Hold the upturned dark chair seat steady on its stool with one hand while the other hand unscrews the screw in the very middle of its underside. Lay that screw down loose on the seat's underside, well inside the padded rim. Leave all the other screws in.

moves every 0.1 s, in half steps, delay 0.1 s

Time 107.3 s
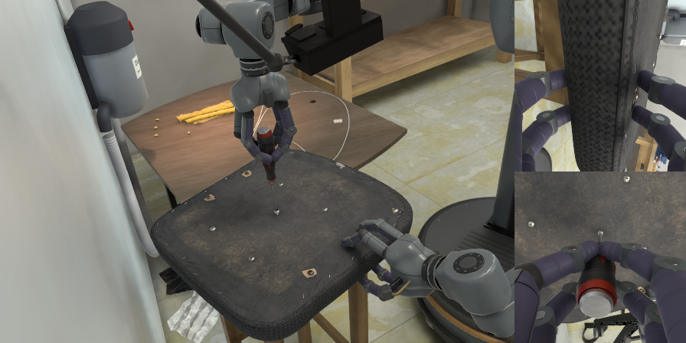C533 R489625462500600500590500543000t523490675i522508674m478507674r478490674e527571560 L532676429446542573474409533063t522546675i522463675m478463675r478545675e665623414

R500502500500402500500 Li501543483m501544481r502452486
R500502500500400500500t499510496m501487494 Li501543483m501543481r502452486
R500502500500400500500e498488500 Li501543483m501544481r502452486
R500502500500400500500 Li501543483m501544481r502452486
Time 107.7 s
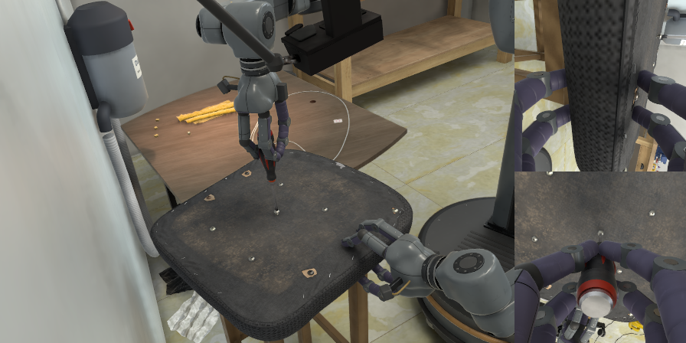C533 R489625462500600500537500593000t523490675i522508674m478507674r478490674e527570560 L532676429446542573474409533063t522546675i522463675m478463675r478545675e665623414

R500502500500400500500 Li501543483m501544481r502452486
R500502500500400498500 Li501543483m501544481r502452486
R498502500500400500500 Li502543483m501544481r502452486
R500502500500400500500 Li502543483m501544481r502452486
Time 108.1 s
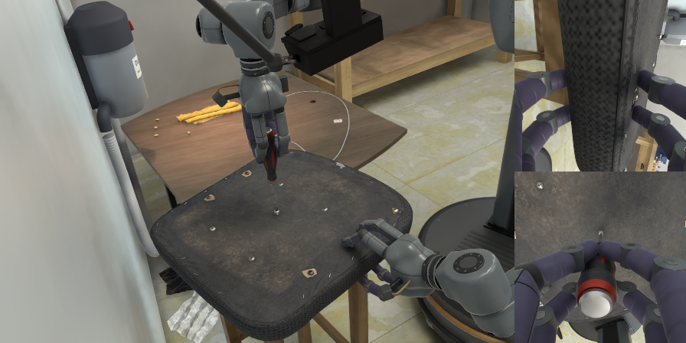C533 R489625461500600500462500593000t523490675i522508674m478507674r478490674e527569560 L532676429446542573474409533063t522546675i522463675m478463675r478545675e665623414

R500502500500400500500 Li502543483m501544481r502452486
R500502500500400500500 Li502543483m501544481r502452486
R500502502500402500500 Li502543483m501544481r502452486
R500502502500402500500 Li502543483m502544481r502452486
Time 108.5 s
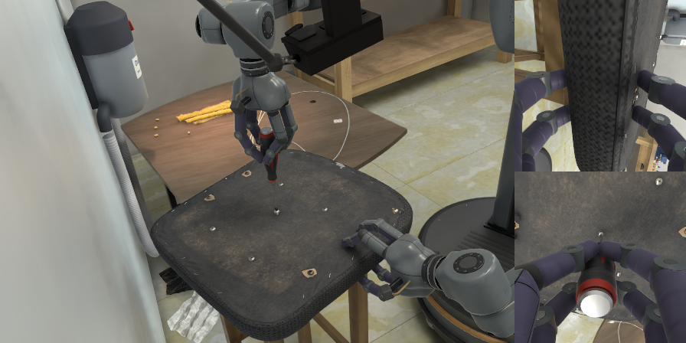C533 R489625461500600500409500541000t523490675i522508674m478507674r478490674e527568560 L532676429446542573474409533063t522546675i522463675m478464675r478545675e665623414

R498502500500400500500 Li502543483m502544481r502452486
R498502500500400500500 Li502543483m502544481r502452486
R500502500500400500500 Li502543483m502544481r502452486
R500502500500400500500 Li502543483m502544481r502452486
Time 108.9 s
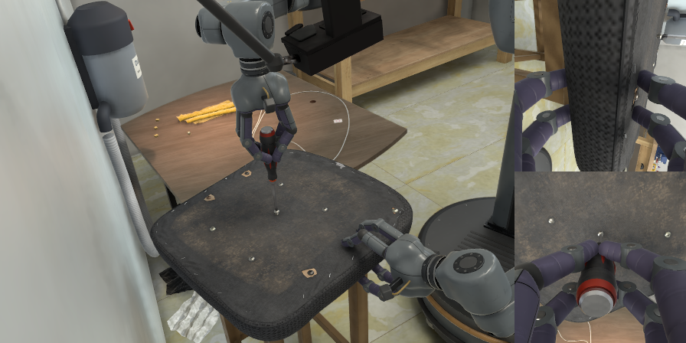C533 R489625461500600500405500467000t523490675i522508674m478507674r478490674e527568560 L532676429446542573474409533063t522546675i522463675m478464675r478545675e665623414

R498502500500420500500 Li502543483m502544481r502452486
R498502500500460500500 Li502543483m502544481r502452486
R500502500500488500500 Li502543483m502544481r502452486
Li502543483m502544481r502452486
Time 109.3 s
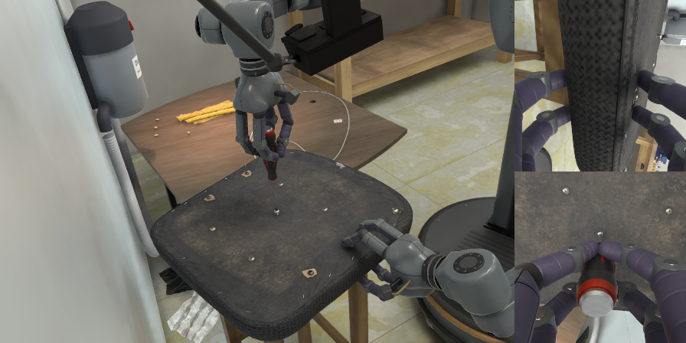C533 R489625462500600500437500422000t523490675i522508674m478507674r478490674e527568560 L532676429446542573474409533063t522546675i522463675m478463675r478545675e665623414

Li502543483m502544481r502452486
Li502543483m502544481r502452486
R498498500 Li502543483m502544481r502452486
R498496500500520500500 Li502543483m502544481r502452486
R500498500500560500500 Li502543483m502544481r502452486
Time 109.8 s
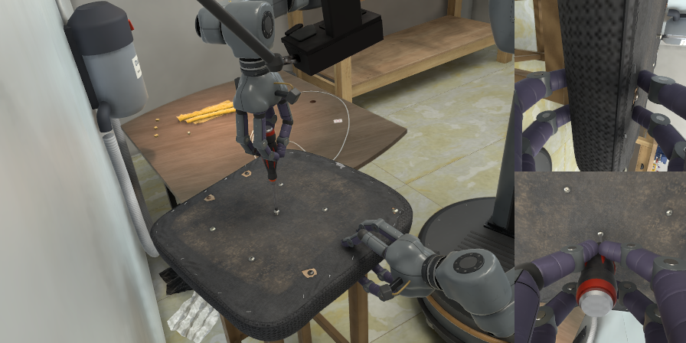C533 R489625462500600500436500423000t523490675i522508674m478507674r478490674e527568560 L532676429446542573474409533063t522546675i522463675m478464675r478545675e665623414

R500498500500590500500 Li502543483m502544481r502452486
R500498500500600500500 Li502543483m502544481r502452486
R500498500500600500500e500494502 Li502543483m502544481r502452486
R500500500500600500500 Li502543483m502544481r502452486
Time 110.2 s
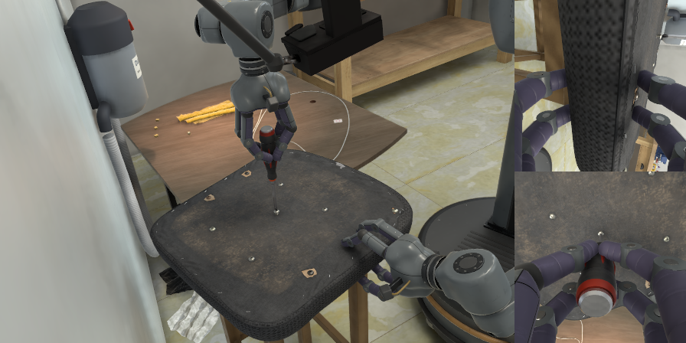C533 R489625462500600500402500478000t523490676i522508674m478507674r478490674e527568560 L532676429446542573474409533063t522546675i522463675m478464675r478545675e665623414

R500498500500600502500 Li502543483m502544481r502452486
R500498500500598500500 Li502543483m502544481r502452486
R500498500500598500500 Li502543483m502544481r502452486
R500500500500600500500 Li502543483m502544481r502452486
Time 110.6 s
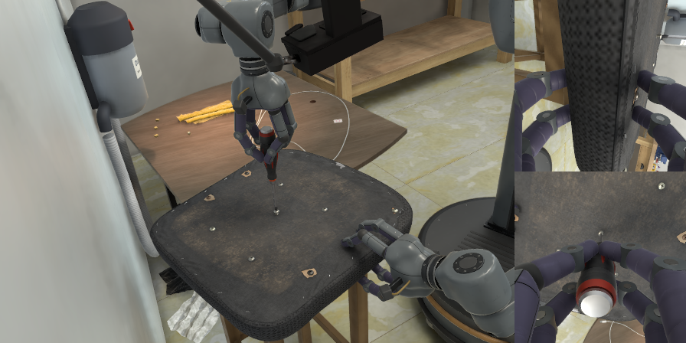C533 R489624462500600500414500551000t523490676i522508674m478507674r478490674e527568560 L532676429446542573474409533063t522546675i522463675m478464675r478545675e665623414

R502500500500600500500 Li502543483m502544481r502452486
R500500500500600500500 Li502543483m502544481r502452486
R500498500500600500500 Li502543483m502544481r502452486
R500498500500600500500 Li502543483m502544481r502452486
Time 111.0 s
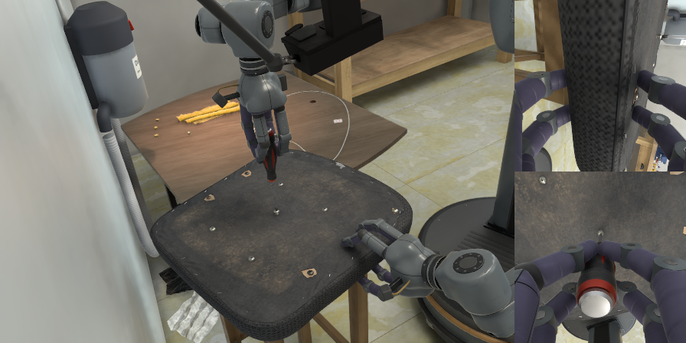C533 R489625462500600500473500596000t523490676i522508674m478507674r478490674e527569560 L532676429446542573474409533063t522546675i522463675m478464675r478545675e665623414

R500498500502598500500 Li502543483m502544481r502452486
R500500500502598500500 Li502543483m502544481r502452486
R500500500500600500500 Li502543483m502544481r502452486
R502500500500600500500 Li502543483m502544481r502452486
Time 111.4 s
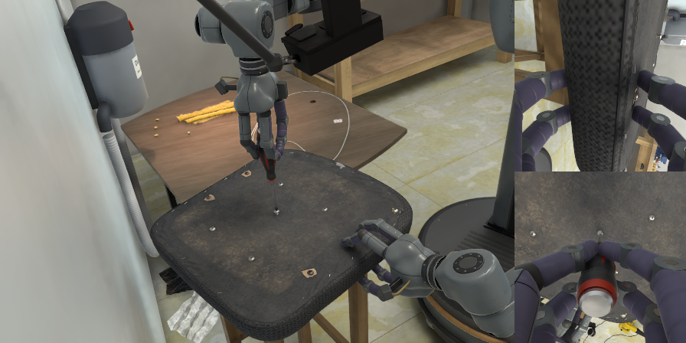C533 R489624462500600500547500589000t523490676i522508674m478507674r478490674e527570560 L532676429446542573474409533063t522546675i522463675m478464675r478545675e665623414

R502500500500600500500 Li502543483m502544481r502452486
R500498498500600500500 Li502543483m502544481r502452486
R500498498500600500500e500498500 Li502543483m502544481r502452486
R500498500500600500500 Li502543483m502544481r502452486
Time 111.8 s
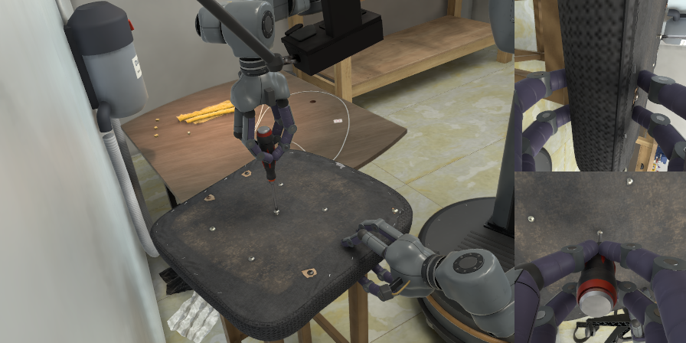C533 R489624461500600500595500532000t523490676i522508674m478507674r478490674e527571560 L532676429446542573474409533063t522546675i522463675m478464675r478545675e665623414

R500498500500598500500 Li502543483m502544481r502452486
R500500500500598500500 Li502543483m502544481r502452486
R500500500500600500500 Li502543483m502544481r502452486
R500500500500600500500 Li502543483m502544481r502452486
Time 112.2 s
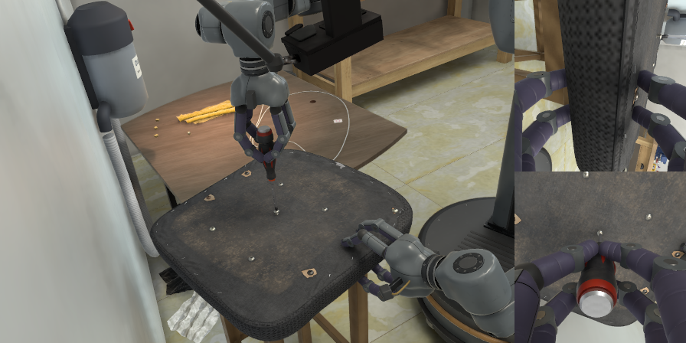C533 R489624462500600500591500458000t523490676i522508674m478507674r478490674e527571559 L532676429446542573474409533063t522546675i522463675m478464675r478545675e665623414

R500500500500600500500 Li502543483m502544481r502452486
R500498500500600500500 Li502543483m502544481r502452486
R500498500500600500500 Li502543483m502544481r502452486
R500500500500600500500 Li502543483m502544481r502452486
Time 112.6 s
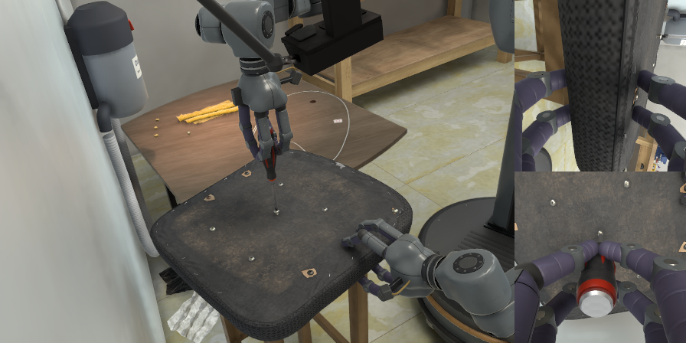C533 R489624462500600500537500407000t523490676i522508674m478507674r478490674e528572559 L532676429446542573474409533063t522546675i522463675m478464675r478545675e665623414

R500502500500598500500 Li502543483m502544481r502452486
R500502500498546500500 Li502543483m502544481r502452486
R500504500498466500500 Li502543483m502544481r502452486
R500504502500416500500e499490506 Li502543483m502544481r502452486
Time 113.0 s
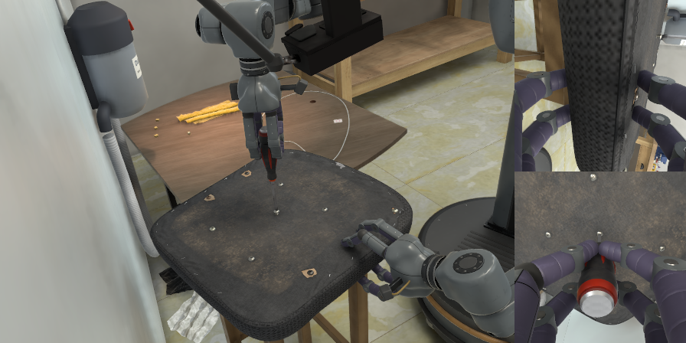C533 R489625461500600500492500400000t523490675i522508674m478507674r478490674e528573559 L532676429446542573474409533063t522546675i522463675m478464675r478545675e665623414

R500504500500400500500 Li502543483m502544481r502452486
R500502500500398500500 Li502543483m502544481r502452486
R500502500500400500500 Li502543483m502544481r502452486
R500504500500400500500 Li502543483m502544481r502452486
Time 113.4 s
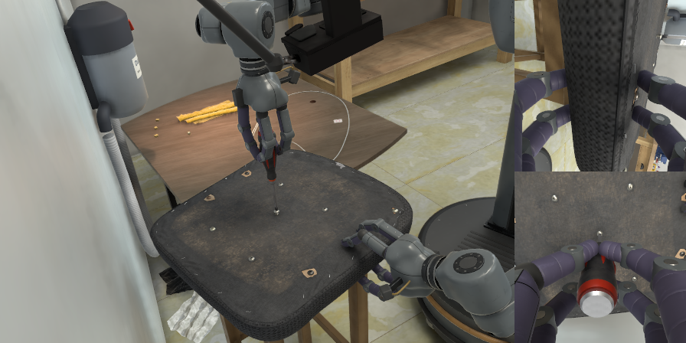C533 R489625462500600500561500421000t523490675i522508674m478507674r478490674e528572560 L532676429446542573474409533063t522546675i522463675m478464675r478545675e665623414

R500504500500400500500 Li502543483m502544481r502452486
R500502500500400500500 Li502543483m502544481r502452486
R500502500500400500500 Li502543483m502544481r502452486
R500504500500400500500 Li502543483m502544481r502452486
